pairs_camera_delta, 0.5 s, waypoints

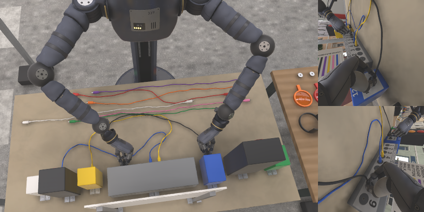R -161 263 1212, -6 95 32, 99 1 17, 1, tips 14 36 124, 16 58 125, 7 45 63, -10 43 56, -22 42 51. L 229 219 1240, 19 92 34, 98 -18 -5, 1, tips 15 -34 124, 19 -56 126, 6 -45 62, -10 -43 56, -22 -42 51. Base. Camera 1274, 2 -39 -92

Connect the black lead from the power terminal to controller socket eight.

R: position x=-1 y=+8 z=-2 rotation rx=-0.4 ry=+0.0 rz=+0.4 grip=-1 thumb thumb_x=+4 thumb_y=+24 thumb_z=-9 index index_x=+4 index_y=-21 index_z=-9 middle middle_x=+0 middle_y=+0 middle_z=+1 ring ring_x=+0 ring_y=+0 ring_z=+0 little little_x=+0 little_y=+0 little_z=+0 | L: position x=+1 y=+5 z=-2 rotation rx=-0.2 ry=+0.0 rz=+0.0 grip=-1 thumb thumb_x=+1 thumb_y=-23 thumb_z=-9 index index_x=+1 index_y=+24 index_z=-11 middle middle_x=+0 middle_y=+0 middle_z=+0 ring ring_x=+0 ring_y=+0 ring_z=+0 little little_x=+0 little_y=+0 little_z=+0 | base forward=+0 left=+0 turn_left=+0.0
